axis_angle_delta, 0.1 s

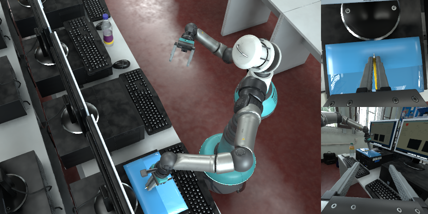R 401 -54 1051, -5 100 -7, 100 5 4, 80. L 321 580 942, 28 20 -94, 71 -70 6, 7. Camera 120 1099 2374, 17 -54 -83, -94 -34 3

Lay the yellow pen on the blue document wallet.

right position: 0.0 0.0 0.0
left position: -0.1 0.1 -0.7; gripper: 0.0
